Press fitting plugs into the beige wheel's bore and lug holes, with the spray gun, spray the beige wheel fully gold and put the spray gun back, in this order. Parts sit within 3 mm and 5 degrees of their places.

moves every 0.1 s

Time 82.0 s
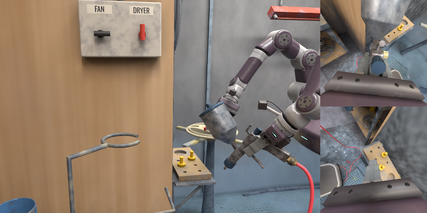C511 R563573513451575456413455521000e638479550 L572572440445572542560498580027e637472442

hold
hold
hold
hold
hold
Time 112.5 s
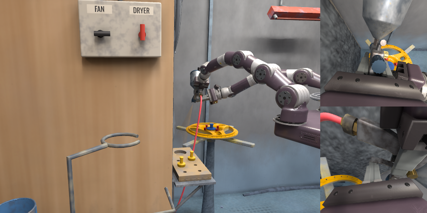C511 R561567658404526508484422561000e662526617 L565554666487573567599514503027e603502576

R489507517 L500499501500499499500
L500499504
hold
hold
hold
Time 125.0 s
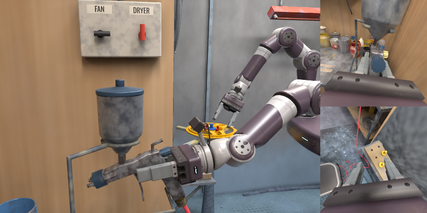C511 R569569517449573455414453522060e643476551 L487558375402513485485502599029e600523422

hold
L502504504500500501517
L507503505
L515502507500500500510
L528497509
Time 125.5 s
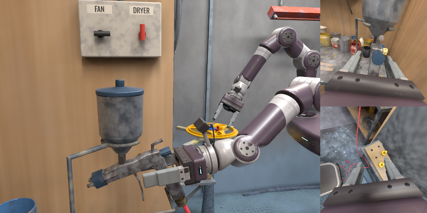C511 R569570517449573455414453522060e643476551 L491558376402513485485503599070e602521422

L540494512500500498500
L548492513501500495500
L551491513503500491500
L550492514504500489500
L547492513503500489500
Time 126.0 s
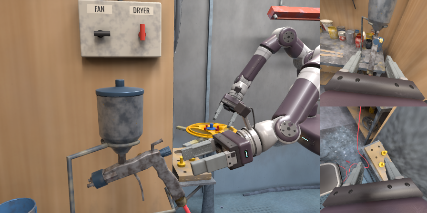C511 R569569517449573455414453522060e643476551 L515554379404523484484502599070e617499426

L538494511503501491500
L527496509502501493500
L515499507501500495500
hold
hold
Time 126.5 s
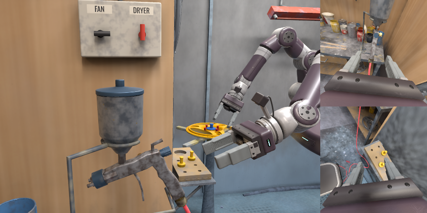C511 R569569517449573455414453522060e643476551 L528551382407533485484501599070e626489430

hold
hold
hold
hold
L500501502
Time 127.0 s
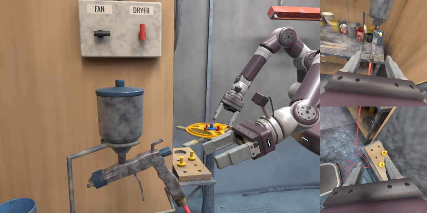C511 R569569517449573455414453522060e643476551 L528551382407534485484501599070e626489430

hold
hold
hold
hold
hold
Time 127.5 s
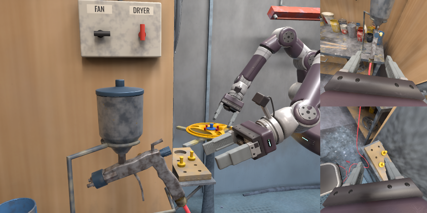C511 R569569517449573455414453522060e643476551 L528551382407534485484501599070e626489429

hold
hold
hold
hold
hold
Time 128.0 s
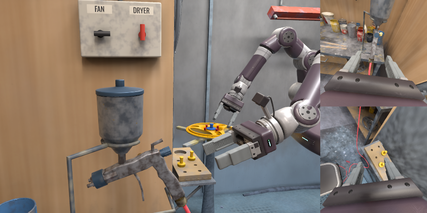C511 R569569517449573455414453522060e643476551 L528551382407534485484501599070e626489429

hold
hold
hold
hold
hold
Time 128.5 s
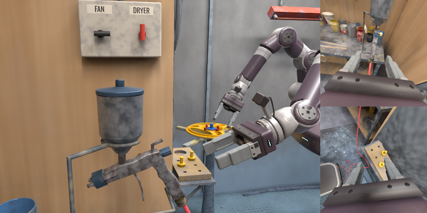C511 R569569517449573455414453522060e643476551 L528551382407534485484501599070e626489429

done
